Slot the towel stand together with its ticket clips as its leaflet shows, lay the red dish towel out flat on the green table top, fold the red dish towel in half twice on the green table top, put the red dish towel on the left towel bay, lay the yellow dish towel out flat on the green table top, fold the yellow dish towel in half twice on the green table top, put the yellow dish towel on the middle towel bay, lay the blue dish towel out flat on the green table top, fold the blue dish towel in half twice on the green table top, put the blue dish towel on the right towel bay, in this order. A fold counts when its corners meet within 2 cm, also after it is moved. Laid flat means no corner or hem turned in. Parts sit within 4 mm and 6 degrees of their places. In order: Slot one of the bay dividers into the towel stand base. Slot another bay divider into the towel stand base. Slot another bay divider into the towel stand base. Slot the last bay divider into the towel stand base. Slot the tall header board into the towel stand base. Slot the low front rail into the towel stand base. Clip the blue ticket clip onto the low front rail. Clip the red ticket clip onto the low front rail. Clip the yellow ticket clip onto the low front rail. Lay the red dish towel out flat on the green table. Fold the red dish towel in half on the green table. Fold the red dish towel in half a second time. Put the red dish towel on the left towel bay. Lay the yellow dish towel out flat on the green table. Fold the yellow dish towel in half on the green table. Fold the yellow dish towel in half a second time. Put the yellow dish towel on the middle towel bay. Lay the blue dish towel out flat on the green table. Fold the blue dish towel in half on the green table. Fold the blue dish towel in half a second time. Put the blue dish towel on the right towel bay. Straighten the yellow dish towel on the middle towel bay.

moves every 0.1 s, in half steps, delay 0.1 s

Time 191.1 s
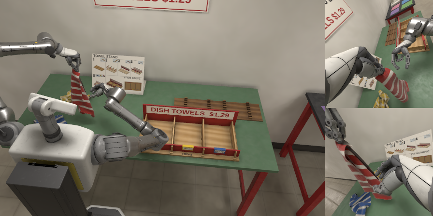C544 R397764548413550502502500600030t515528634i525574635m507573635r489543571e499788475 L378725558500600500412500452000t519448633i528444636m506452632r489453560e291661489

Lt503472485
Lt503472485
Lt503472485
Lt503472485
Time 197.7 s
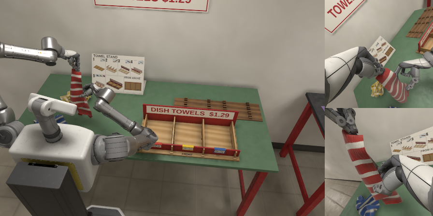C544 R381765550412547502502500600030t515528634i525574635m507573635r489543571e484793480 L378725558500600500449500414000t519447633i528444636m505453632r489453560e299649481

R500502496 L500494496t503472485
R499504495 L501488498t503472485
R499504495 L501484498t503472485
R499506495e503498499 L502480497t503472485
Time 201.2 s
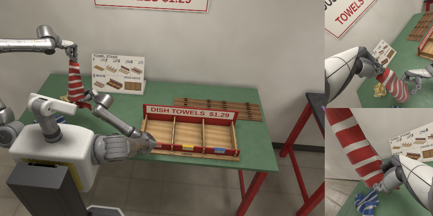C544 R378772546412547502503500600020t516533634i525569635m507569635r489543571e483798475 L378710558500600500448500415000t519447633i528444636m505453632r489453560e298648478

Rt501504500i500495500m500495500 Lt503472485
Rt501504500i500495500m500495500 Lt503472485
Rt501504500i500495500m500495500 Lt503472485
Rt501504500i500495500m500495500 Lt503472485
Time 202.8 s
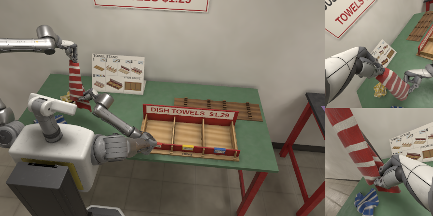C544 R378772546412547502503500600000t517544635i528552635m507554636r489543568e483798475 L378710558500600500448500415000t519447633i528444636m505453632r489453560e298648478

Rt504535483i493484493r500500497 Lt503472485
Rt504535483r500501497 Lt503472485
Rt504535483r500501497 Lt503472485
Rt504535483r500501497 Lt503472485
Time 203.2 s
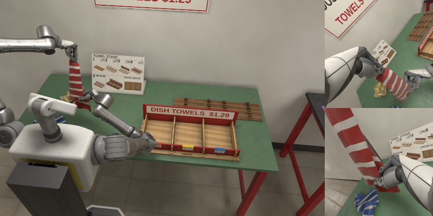C544 R378772546412547502503500600000t517544635i527552635m507553636r489544564e483798475 L378710558500600500448500415000t519447633i528444636m505453632r489453560e298648478

Rt504535483r500501497 Lt503472485
Rt504535483 Lt503472485
Rt504535483r500501499 Lt503472485
Rt504535483r500502499 Lt503472485
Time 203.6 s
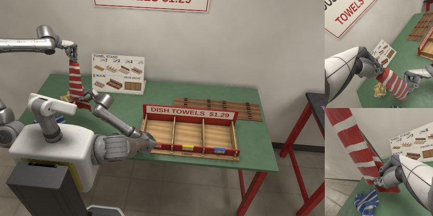C544 R378772546412547502503500600000t517544635i527552635m507553636r489545561e483798476 L378710558500600500448500415000t519447633i528444636m505453632r489453560e298648478

Rt504535483 Lt503472485
Rt504535483 Lt503472485
Rt504535483 Lt503472485
Rt504535483 Lt503472485
Rt504535483 Lt503472485
R505496499499500497500t504535483 L501500498t503472485
R512494502500500496500t504535483 L500502500500498500500t503472485
R524488507501500491500t504535483 L500506507500496500500t503472485
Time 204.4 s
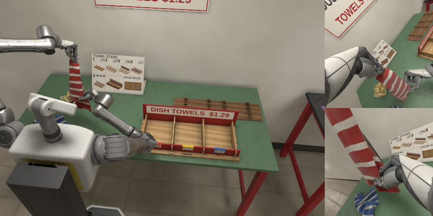C544 R379772546412547502502500600000t517544635i527552635m507553636r489547560e483797476 L378710558500600500448500415000t519447633i528444636m505453632r489453560e298648478

R537482512499500486500t504535483 L500510512500494500500t503472485
R548476516499502481500t504535483 L500514516500492500500t503472485
R555476517499502478500t504535483 L501516519501490498500t503472485
R556474518499500478500t504535483 L501516519501490498500t503472485e523498513
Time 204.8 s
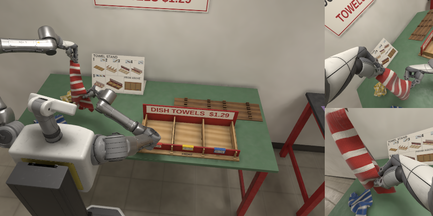C544 R386769550417556503503500600000t517544635i527552635m507553636r489547560e489790480 L378712561500600499452499412000t519447633i528444636m505453632r489453560e300648480

R556472518499500478500t504535483 L501518519502490501500t503472485
R556472518500502477500t504535483 L501516519502490501500t503472485
R556472518498502476500t504535483 L500516521500490500500t503472485
R555472520498502476500t504535483 L498518520500490500500t503472485
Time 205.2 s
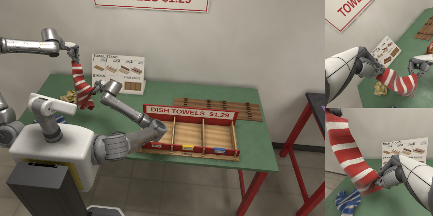C544 R399765554427569503504500600000t517544635i527552635m507553636r489547560e498777485 L378716566500600500458500409000t519447633i528444636m505453632r489453560e303648482

R555472520500500477500t504535483e534432517 L498520520500490500500t503472485e506520529
R553474521500500477500t504535483 L500518521502490501500t503472485e503524532
R552474523500502477500t504535483 L499518522503490499500t503472485e512518528
R548474530499502478500t504535483 L500520528501490498500t503472485e523512525
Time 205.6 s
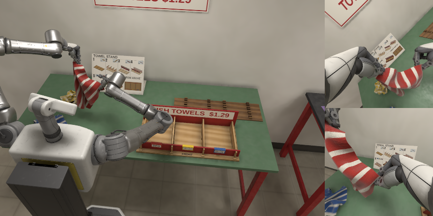C544 R411760559440580503505500600000t517544635i527552635m507553636r489547560e505764489 L378721571500600500465500406000t519447633i528444636m505453632r489453560e305651486

R544474536497502477500t504535483 L503522532500492500500t503472485
R538476542497502477500t504535483 L506522538500492500500t503472485
R535478548499502478500t504535483 L507524541500492500500t503472485
R534478549499502478500t504535483 L506524542503492499500t503472485
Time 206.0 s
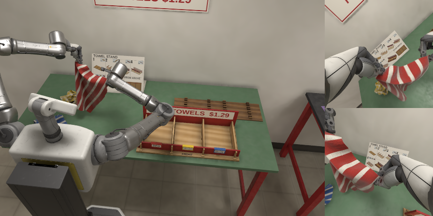C544 R421755568454589502506501600000t517544635i527552635m507553636r489547560e506752493 L378725578500600499472500404000t519447633i528444636m505453632r489453560e309653491

R532476548499502478500t504535483 L506524542503492499500t503472485
R533474547500502479500t504535483 L506522542502492501500t503472485
R533476547500502479500t504535483 L507524541500492500500t503472485e538524534
R532478548500502477500t504535483 L507524541500492500500t503472485e539526532
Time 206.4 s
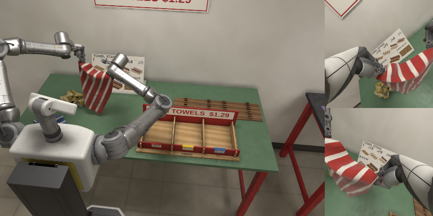C544 R429751579468595501507501600000t517544635i527552635m507553635r489547560e503741498 L380731589500600500477500403000t519447633i528443636m505453632r489453560e315658498

R532478548500502477500t504535483 L506524542503492499500t503472485e537530533
R532478548499504478500t504535483 L504524541503492499500t503472485e534532533
R530476547500504479500t504535483 L505524540502492501500t503472485
R530478545500502479500t504535483 L506522538500492500500t503473485
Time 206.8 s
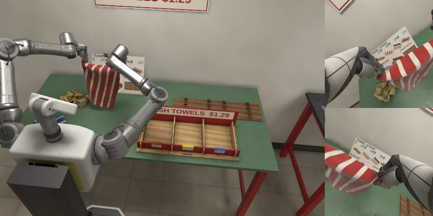C544 R437747590484599500509501600000t517544635i527552635m507553635r489547560e497732502 L381737598500600500483500401000t519447633i528443636m505453631r489453560e322663504

R527482541499502481500t504535483 L505520535501494498500t503473485
R523484532500502484500t504535483 L505516528503494499500t503473485
R514488520501500489500t504535483 L502510517t503473485
R507492508501500494500t504535483 L500504507t503473485
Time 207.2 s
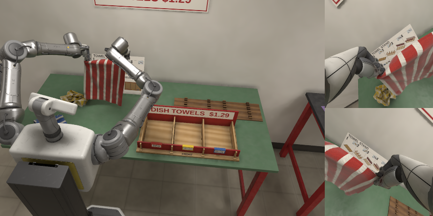C544 R443743600498600499511501599000t517544635i527552635m507552635r489547560e490724506 L382742607501600500488500401000t519447633i528443636m505453631r489453560e327669509

Rt504535483 Lt503473485
Rt504535483 Lt503473485
R499498497t504535483 Lt503473485
Rt504535483 Lt503473485
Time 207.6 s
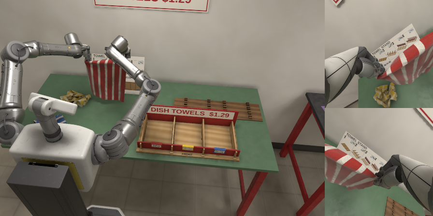C544 R444742601500600500511500599000t517544635i527552635m507552635r489547560e489723507 L382742608500600500489500401000t519447633i528443636m505454631r489453560e328670510

Rt504535483 Lt503473485
Rt504535483 Lt503473485
Rt504535483 Lt503473485
Rt504535483 Lt503473485
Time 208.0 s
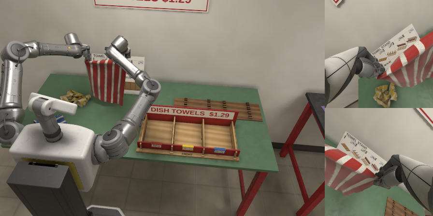C544 R444742601500600500511500599000t517544635i527552635m507552635r489547560e489723507 L382742608500600500489500401000t519447633i528443636m505454631r489453560e328670510

Rt504535483 Lt503473485
Rt504535483 Lt503473485
Rt504535483 Lt503473485
Rt504535483 Lt503473485
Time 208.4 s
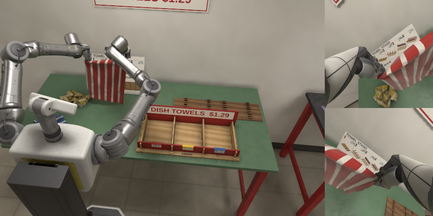C544 R444742601500600500511500599000t517544635i527552635m507552635r489547560e489723507 L382742608500600500489500401000t519447633i528443636m505454631r489453560e328670510

Rt504535483 Lt503473485
Rt504535483 Lt503473485
Rt504535483 Lt503473485
Rt504535483 Lt503473485
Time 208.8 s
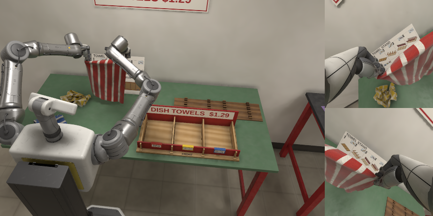C544 R444742601500600500511500599000t517544635i527552635m507552635r489547560e489723507 L382742608500600500489500401000t519447633i528443636m505454631r489453560e328670510

Rt504535483 Lt503473485
Rt504535483 Lt503473485
Rt504535483 Lt503473485
Rt504535483 Lt503473485
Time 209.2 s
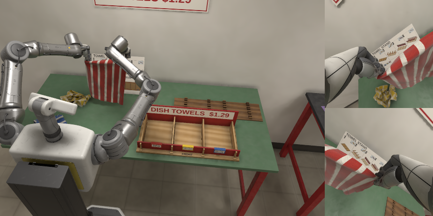C544 R444742601500600500511500599000t517544635i527552635m507552635r489547560e489723507 L382742608500600500489500401000t519447633i528443636m505454631r489453560e328670510

Rt504535483 Lt503473485
Rt504535483 Lt503473485
Rt504535483 Lt503473485
Rt504535483 Lt503473485
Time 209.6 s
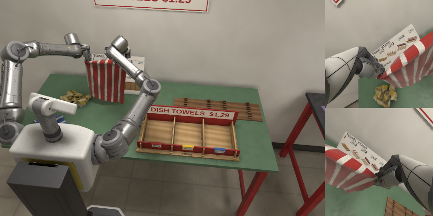C544 R444742601500600500511500599000t517544635i527552635m507552635r489547560e489723507 L382742608500600500489500401000t519447633i528443636m505454631r489453560e328670510

Rt504535483 Lt503473485
Rt504535483 Lt503473485
Rt504535483 Lt503473485
Rt504535483 Lt503473485
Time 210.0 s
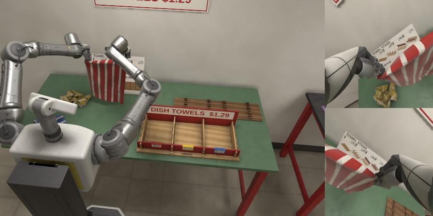C544 R444742601500600500511500599000t517544635i527552635m507552635r489547560e489723507 L382742608500600500489500401000t519447633i528443636m505454631r489453560e328670510

Rt504535483 Lt503473485
Rt504535483 Lt503473485
Rt504535483 Lt503473485
Rt504535483 Lt503473485
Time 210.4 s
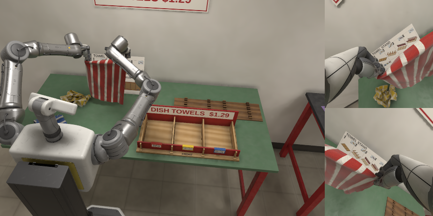C544 R444742601500600500511500599000t517544635i527552635m507552635r489547560e489723507 L382742608500600500489500401000t519447633i528443636m505454631r489453560e328670510

Rt504535483 Lt503473485
Rt504535483 Lt503473485
Rt504535483 Lt503473485
Rt504535483 Lt503473485
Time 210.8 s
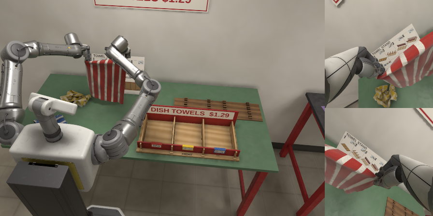C544 R444742601500600500511500599000t517544635i527552635m507552635r489547560e489723507 L382742608500600500489500401000t519447633i528443636m505454631r489453560e328670510

Rt504535483 Lt503473485
Rt504535483 Lt503473485
Rt504535483 Lt503473485
Rt504535483 Lt503473485
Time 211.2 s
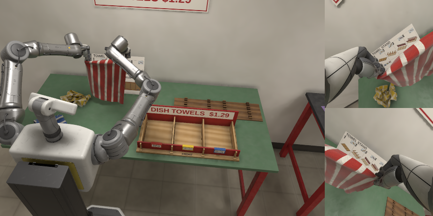C544 R444742601500600500511500599000t517544635i527552635m507552635r489547560e489723507 L382742608500600500489500401000t519447633i528443636m505454631r489453560e328670510

Rt504535483 Lt503473485
Rt504535483 Lt503473485
Rt504535483 Lt503473485
Rt504535483 Lt503473485
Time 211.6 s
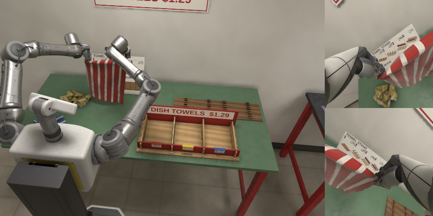C544 R444742601500600500511500599000t517544635i527552635m507552635r489547560e489723507 L382742608500600500489500401000t519447633i528443636m505454631r489453560e328670510

Rt504535483 Lt503473485
Rt504535483 Lt503473485
R501498498t504535483 L499498497t503473485
R502504504t504535483 L500504504t503473485
R503510511t504535483 L500512512t503473485
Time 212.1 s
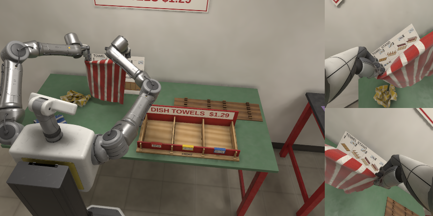C544 R444742601500600500511500599000t517544635i527552635m507552635r489547560e489723507 L382742608500600500489500401000t519447633i528443636m505454631r489453560e328670510

R507522520t504535483 L499522522t503473485
R508532523502500501500t504535483 L499532525499502502500t503473485
R507540511t504535483 L498538512499504502500t503473485e516534521
R504542493t504535483 L495542493500508500500t503473485e500520512
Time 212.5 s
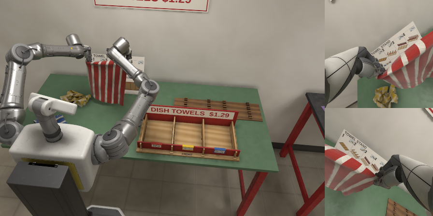C544 R445748606500600500511500599000t517544635i527552635m507552635r489547560e487725507 L382748613500600499488499401000t519447633i528443637m505454631r489453560e330675514

R500540468503498499500t504535483 L495540469501512498500t503473485e478514506
R496540451504498500500t504535483 L490542453501514498500t503473485e456518505
R494542446504498500500t504535483 L490542446500516500500t503473485e452516503
R494544446503498499500t504535483 L491546444500516500500t503473485e449522505
